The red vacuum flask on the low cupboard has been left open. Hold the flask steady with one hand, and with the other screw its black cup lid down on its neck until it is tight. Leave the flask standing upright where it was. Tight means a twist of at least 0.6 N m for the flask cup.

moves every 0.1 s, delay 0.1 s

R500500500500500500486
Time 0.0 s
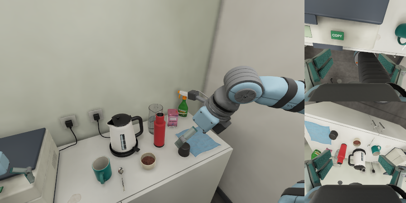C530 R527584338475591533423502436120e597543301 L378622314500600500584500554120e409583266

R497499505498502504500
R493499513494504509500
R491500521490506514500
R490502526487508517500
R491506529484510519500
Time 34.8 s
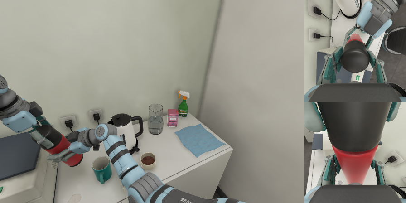C530 R402614351409542505492471596068e491604303 L403589343506595529559520422067e420557275

R500499499500500499500 L500499499501506502500
L500499499500505502500
R501499499
hold
hold
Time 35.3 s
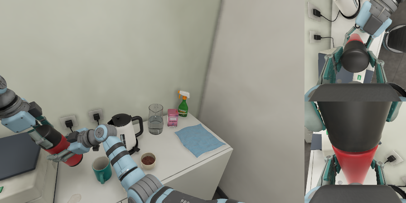C530 R402614351409541507494471596068e491605302 L403589343506595530555521420067e420557275

L501500500500503502500
L500500499500505502500
L500499499
hold
hold
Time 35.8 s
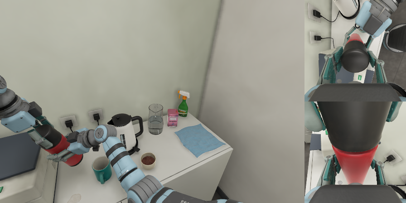C530 R401613351409541508496471596068e491605302 L403589343506595530554522419067e420557274

L501500499
hold
hold
L501499499500503502529
hold
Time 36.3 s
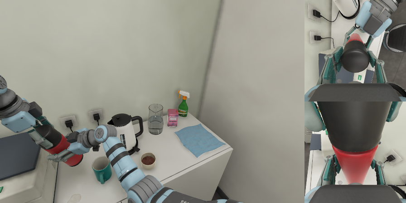C530 R402614351409541508495471596068e491606302 L403589343506595530554522419067e420557275

hold
hold
hold
hold
L500498499
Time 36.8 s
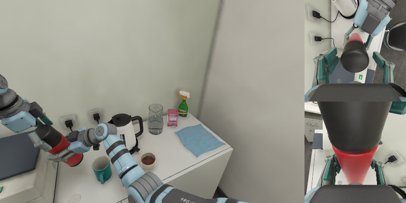C530 R402614351410543505492472596068e491604303 L403589343505595529552523418096e420558275

L499487495
L499476492
L499472490
R502498500 L499474491
R510498501500502501500 L500484494
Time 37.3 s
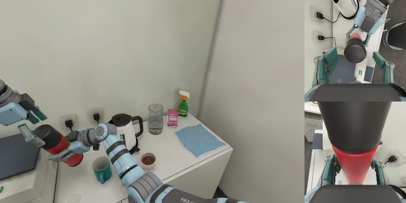C530 R402614351410542505492472596068e491604303 L402579340505595530552523418096e420553274

R519497502500505502500
R527497503499507502500 L501499499
R535496505498509502500
R543496506498511503500
R548496507497512503500
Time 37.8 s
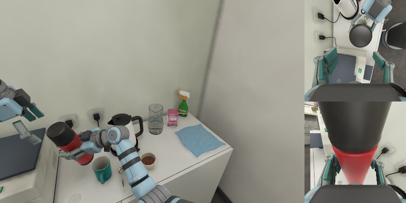C530 R416612353410540516506473596068e498613299 L402577339505595529552522417096e419551273

R553496510497513503500
R553496512498514503500
R553497513498515504500
R553498514497515504500
R553499516497516503500
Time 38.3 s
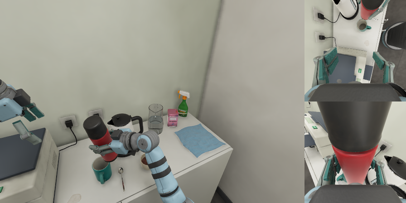C530 R445610359414535538532480592068e518625296 L402577339505595529552522417096e419551273

R553500518498517503500
R553501520498517503500
R550503522498517503500
R550505527497518503500
R548507530497518502500
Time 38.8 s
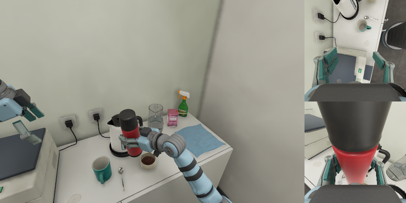C530 R473611369427533560560488579068e547626298 L402577339505595529552523417096e419551273

R544510534498519502500
R539514538498519502500
R532516542498518502500
R526519545498518501500
R522521547498518501500
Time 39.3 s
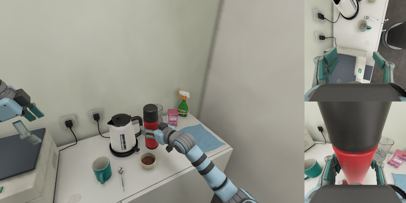C530 R494619390448533578582496557068e560621301 L402577339505595530552523417096e419551274

R520521546498517501500
R519522546498516501500
R518522542498515501500
R515525534498513501500
R510527522499509500500
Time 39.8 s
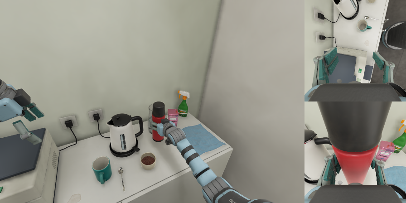C530 R504632415470535589595500532068e547619308 L402577339505595530552523418096e419551273

R506526511499505499500
R503522503
R501512500500501500500
hold
hold
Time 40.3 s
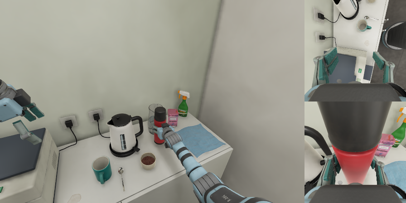C530 R507643420476536590597500525068e540618311 L402577339505595529552523417096e419551273

hold
hold
hold
hold
R501498499
hold
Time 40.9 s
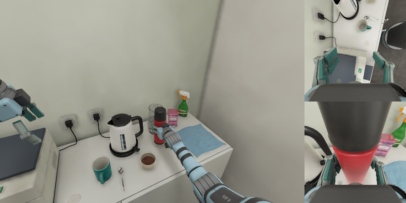C530 R507643420476536590597500525068e540617311 L402577339505595529552523417096e419551273

R500498499
hold
hold
R499500499
R499502499
R499504499
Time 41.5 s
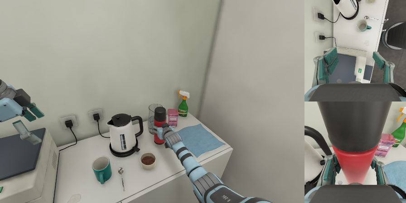C530 R506643420476536590597500525068e540618311 L402577339505595529552523417096e419551273

R499504499
R499504499
R499504499
R500505499
R500504499
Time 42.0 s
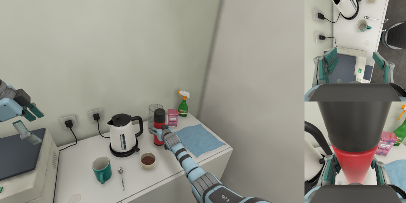C530 R506646420476536590597500525068e539618311 L402577339505595529552523417096e419551273

R500504499
R500504499
R500504499
R500505499
R500504499
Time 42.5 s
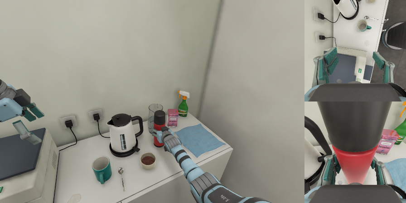C530 R506649420476536590597500525068e538618312 L402577339505595529552523417096e419551273

R500499499
hold
R500499501
hold
hold
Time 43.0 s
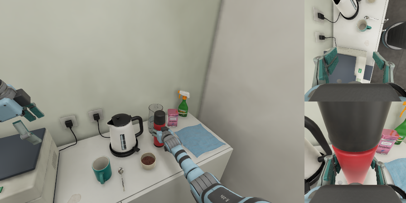C530 R506649420476536590597501525068e538617311 L402577339505595529552523417096e419551273

hold
R500499500500500500536
hold
hold
hold
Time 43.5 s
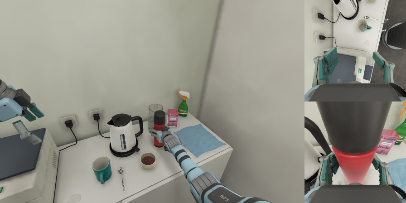C530 R506649420476536590597501525090e538617312 L402577339505595529552523417096e419551274

hold
hold
R501499497500500500516
R503495490
R505490483
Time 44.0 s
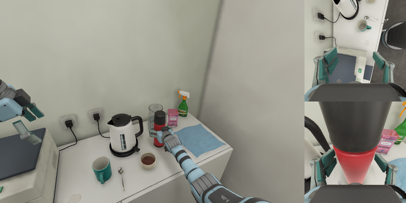C530 R506649419476536590597501525108e538618311 L402577339505595529552523417096e419551273

R506487477
R507485473
R508484470
R508484471
R507485473500500500500
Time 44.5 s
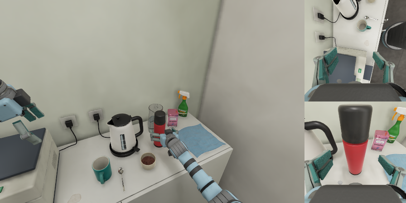C530 R510641405476536590597501525120e550624301 L402577339505595529552522417096e419551274

R506487476
R505489481
R504492487
R502496493
hold
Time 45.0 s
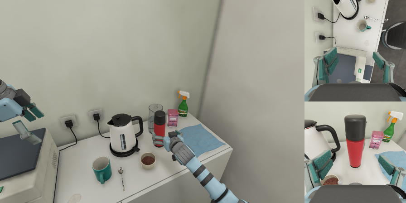C530 R513635394476536590597501525120e560624294 L402577339505595529552523417096e419551274

hold
hold
hold
hold
hold
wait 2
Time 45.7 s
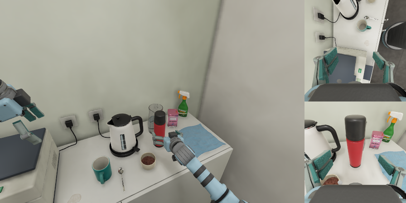C530 R513635394476536590597501525120e561624294 L402577339505595529552523417096e419551274

hold
hold
hold
hold
hold
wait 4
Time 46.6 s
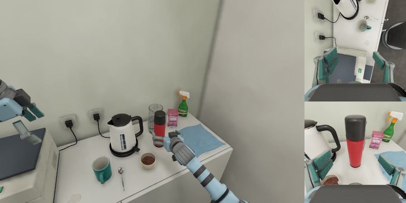C530 R513635394476536590597501525120e561624294 L402577339505595529552523417096e419551274

done
